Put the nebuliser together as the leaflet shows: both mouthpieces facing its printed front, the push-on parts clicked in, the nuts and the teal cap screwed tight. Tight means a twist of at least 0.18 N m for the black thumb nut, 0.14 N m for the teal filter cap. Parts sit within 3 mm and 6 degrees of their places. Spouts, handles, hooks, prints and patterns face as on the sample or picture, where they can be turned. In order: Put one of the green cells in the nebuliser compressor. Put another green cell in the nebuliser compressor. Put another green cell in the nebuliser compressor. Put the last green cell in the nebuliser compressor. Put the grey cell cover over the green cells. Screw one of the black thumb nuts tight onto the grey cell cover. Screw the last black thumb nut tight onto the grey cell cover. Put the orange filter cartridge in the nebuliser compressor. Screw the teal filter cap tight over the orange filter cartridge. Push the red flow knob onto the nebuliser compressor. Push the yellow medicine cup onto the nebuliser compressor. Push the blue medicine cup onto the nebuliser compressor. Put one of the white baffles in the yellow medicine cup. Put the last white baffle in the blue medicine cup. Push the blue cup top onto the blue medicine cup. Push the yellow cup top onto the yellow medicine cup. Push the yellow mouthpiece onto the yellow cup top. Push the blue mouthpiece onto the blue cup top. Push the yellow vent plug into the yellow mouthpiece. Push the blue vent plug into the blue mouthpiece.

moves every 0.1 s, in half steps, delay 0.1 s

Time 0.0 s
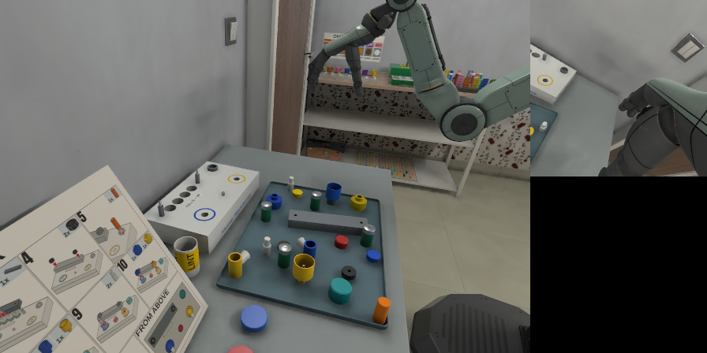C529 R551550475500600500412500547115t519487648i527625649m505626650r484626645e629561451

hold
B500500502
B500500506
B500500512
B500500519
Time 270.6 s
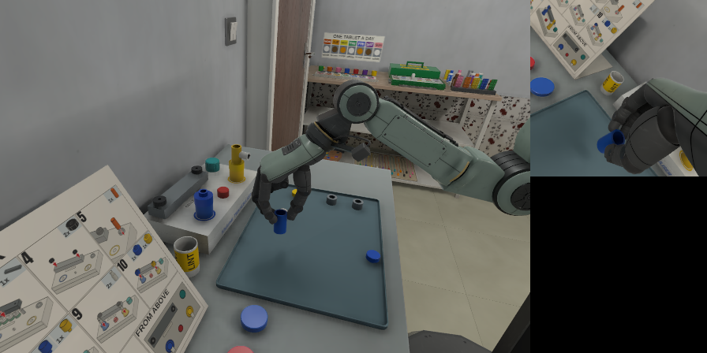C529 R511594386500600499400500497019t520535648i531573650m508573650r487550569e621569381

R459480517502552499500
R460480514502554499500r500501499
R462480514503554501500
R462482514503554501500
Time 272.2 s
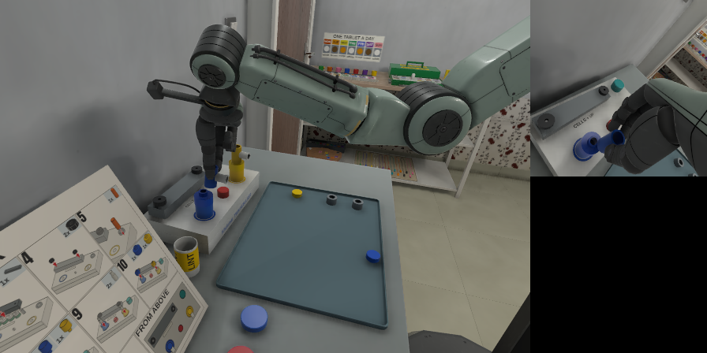C529 R474576401494600493499507600019t520535648i531573649m508573650r487551567e568538376

R485520507493512504500
R497518503495506504500
hold
hold
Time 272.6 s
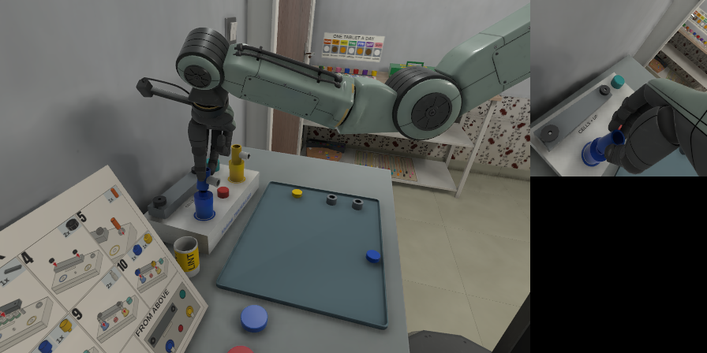C529 R471579403490599489508511599019t520535648i531573649m508573650r487551567e564532378

R500500500
hold
R501504497500498500500
R503506495
R503506497500498500500
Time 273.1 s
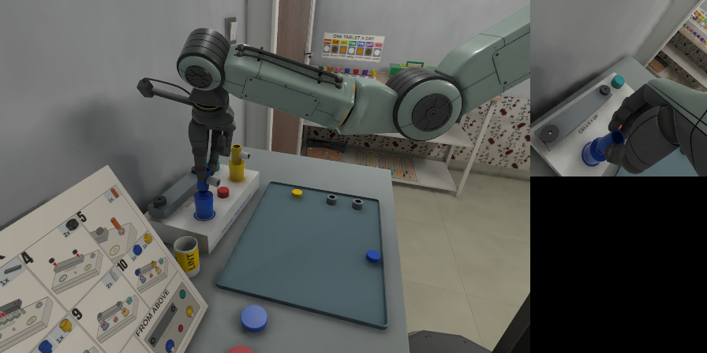C529 R471580402490599489508511599019t520535648i531573649m508573650r487551567e564533378

R500506500
R498504501
R497500499
R497500497502500499500
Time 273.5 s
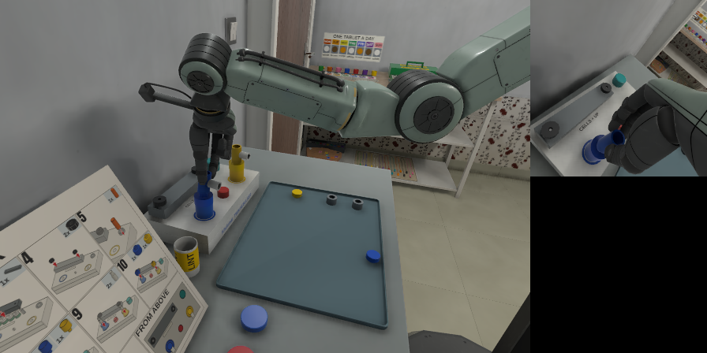C529 R472581402491599489507511599019t520535648i531573649m508573650r487551567e564533378

R497502497503500497500
R495502497504500492500
R494502495507500487500
R492504494510500486500
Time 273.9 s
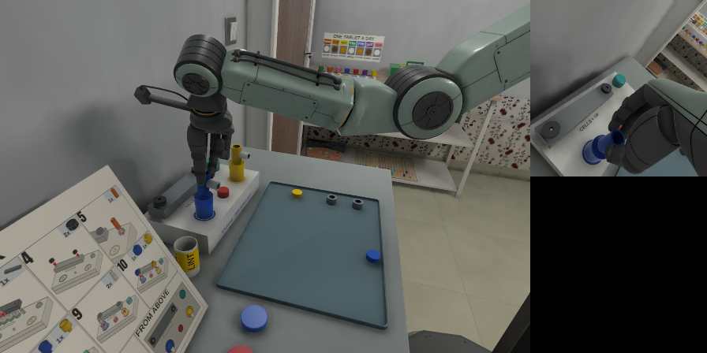C529 R471581402493599491507509599019t520535648i531573649m508573649r487551567e562531377

R492508494512500486500
R496512495509500489500
R499516498505500494500
hold
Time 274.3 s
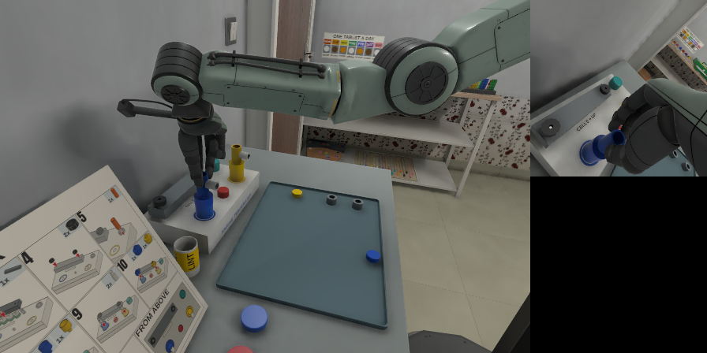C529 R470582401503600499508501600018t520535648i531572649m508572649r487551567e556521374

hold
R500506500t501509498i499498500m500496499
R500500500t500503500i500499500m500498500
R500500500499498498500t500499500i500500499m500501500
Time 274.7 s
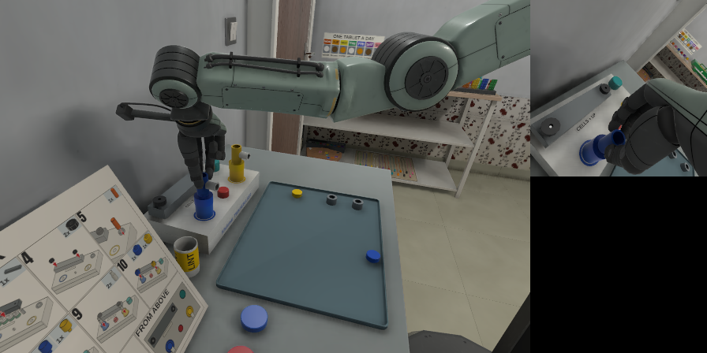C529 R470582401504600500508500600019t520535648i531573649m508572649r487551567e555520374

R501502502499496498500i500500499
R501500502500498500500t500499500i500501500
R502500499501502502500m500501500
R502496499t500497500i500503501m500503500
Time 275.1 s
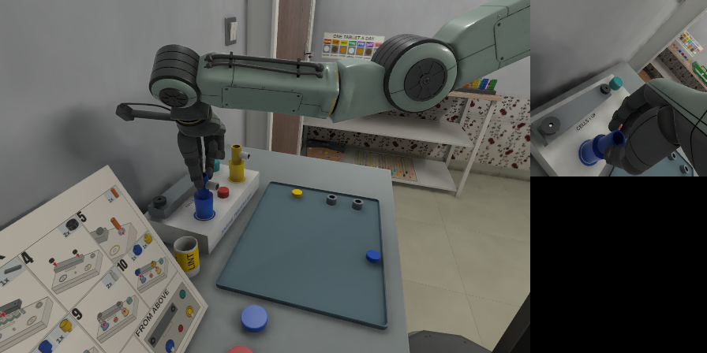C529 R470582401505600500506500600022t520533649i531574649m508574649r487551567e556521374

R500490500499502503500t500494500i500508500m500510500r500499504
R500480500499502504500t500495500i500508500m500509500r500498506
R502476499501500504500t500498500m500506500r500499507
R501478497501500504500t500501500r500499507
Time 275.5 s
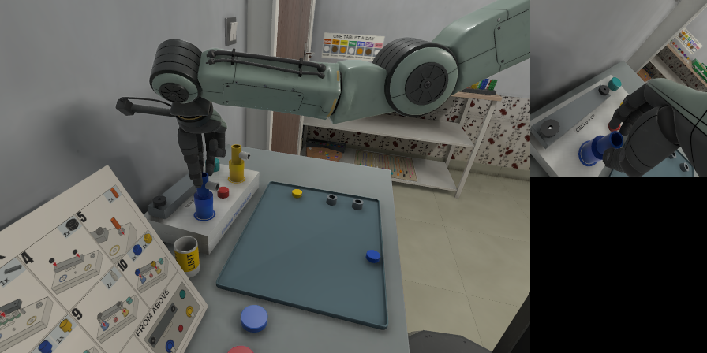C529 R470579401502600499508500600036t520528649i531582650m508583649r487550572e557523374

R500482494501500504500r500499506
R499490482
R499496471r500499503
R499498469
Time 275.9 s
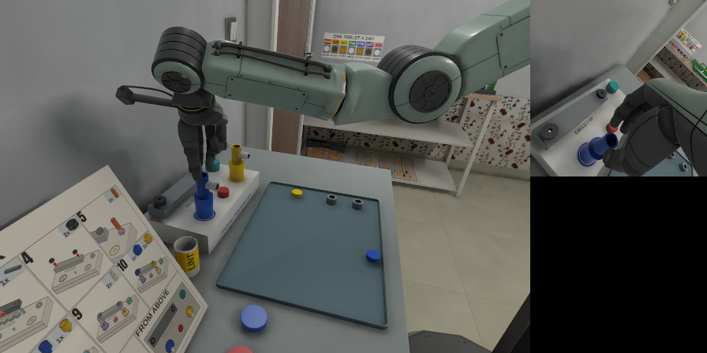C529 R470576398500600500508500600035t520529649i531583650m508583649r487549579e558524372

R499498475
R500500485
hold
hold
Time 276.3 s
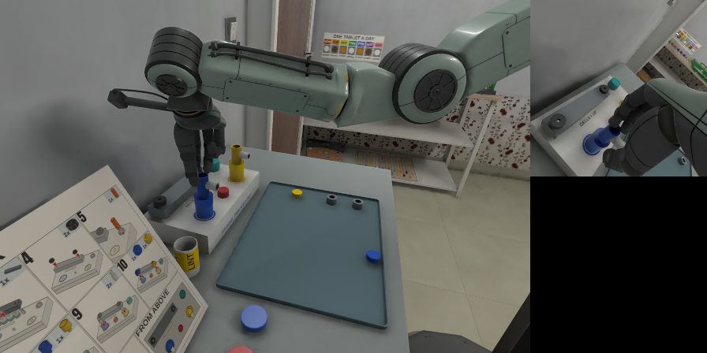C529 R470576393500600500508500600035t520529649i531583650m508583649r487548580e557523370

hold
R499504503
R499510503
R500514500
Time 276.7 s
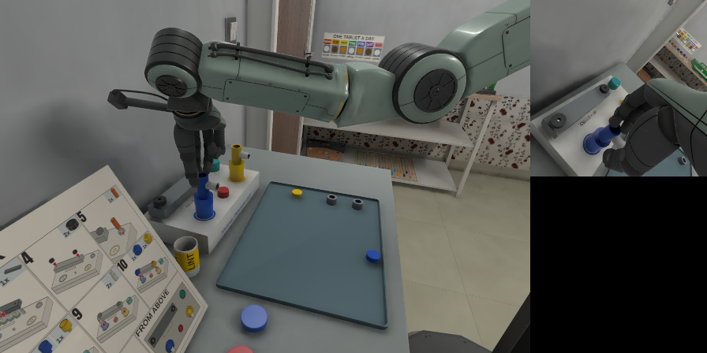C529 R470576394500600500508500600035t520529649i531583650m508583649r487548580e557523370

R500516500
R502520499m500500501
R502528499i500502501
R502534499
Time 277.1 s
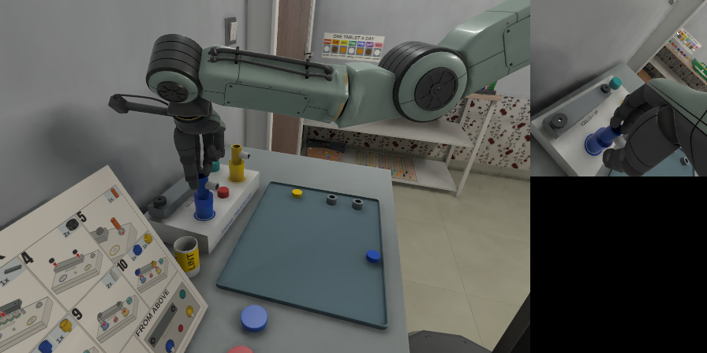C529 R469578394499600501508499600033t520529649i531580649m508581649r487548580e557522370

R500538500
R501540497i500504501m500502502
R501546497
Ri500505502m501503502
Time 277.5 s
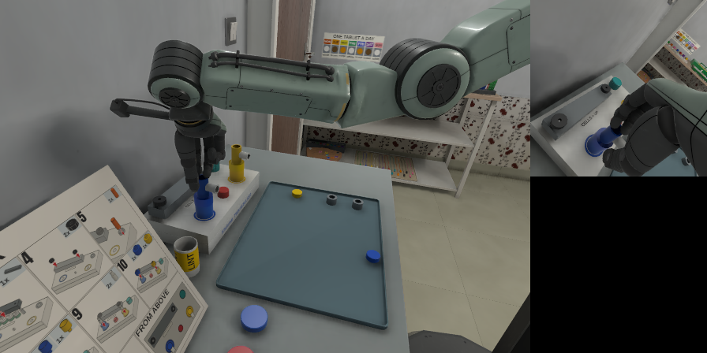C529 R470579394498600502508498600033t520529649i530581649m508581649r487548580e557522370

Rm501504503
Ri501506502
R501538497i501507502m501505503
R500508494
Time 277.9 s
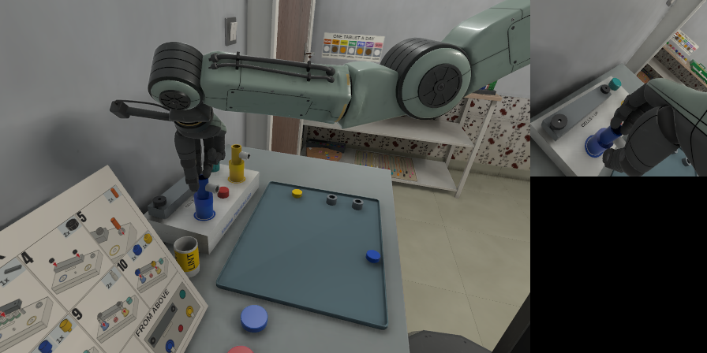C529 R469579394498600503508497600033t520529649i530581649m508582649r487548580e557522370

R500480492i501507502m501505503
R499476496
R502482499i500497499m500499499
Ri500496499m499497498
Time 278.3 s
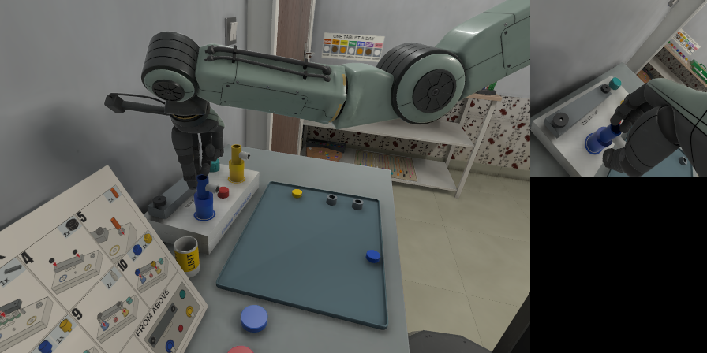C529 R469576393500600501508499600040t520529649i531588651m509587652r487548580e557523370

Ri500496499
hold
hold
R500502500
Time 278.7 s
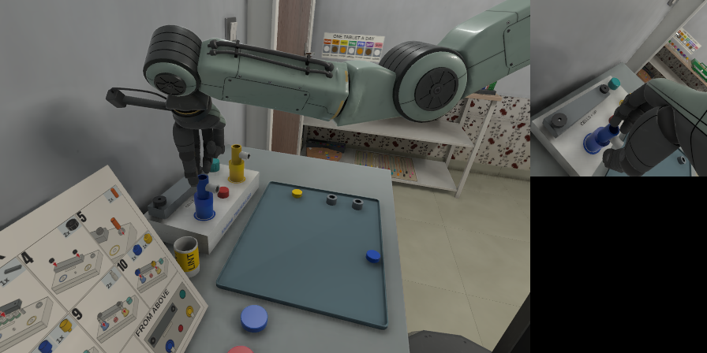C529 R469575393500600500508500600036t520529649i531584650m508584650r487548580e557522370

hold
hold
hold
R498502501
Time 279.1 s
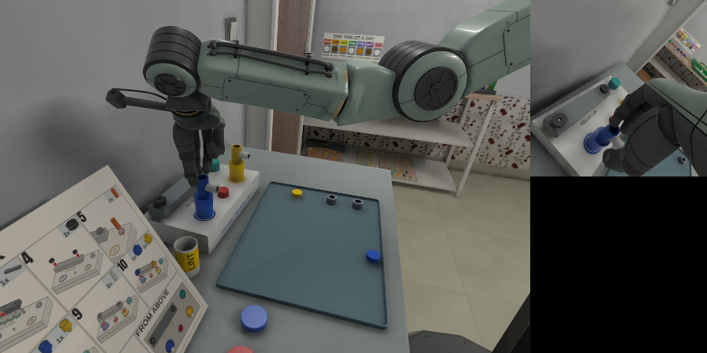C529 R470575393500600500508500600036t520529649i531583650m508584650r487548580e557522370

hold
R508496506500498500500t500499500i500501500m500501500
R520490517500494500500
R534494529500490500500
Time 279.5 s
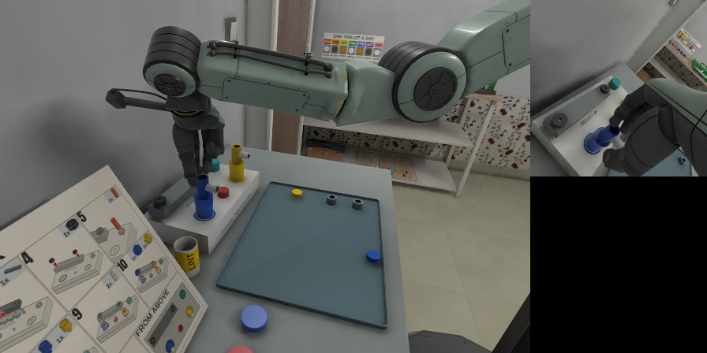C529 R470575394500600500506500600037t520528649i531584650m508584650r487548580e559526371

R545506538500486500500
R554518546500484500500
R560524551500480500500
R563526554500476500500
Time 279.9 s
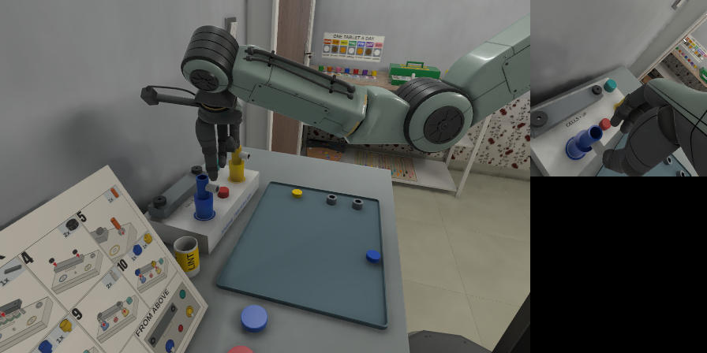C529 R479576401500600500497500600038t520528649i531584650m508585650r487548580e568538374

R568528558500472500500
R573532561500468500500
R576532564502466499500
R576532564502466499500
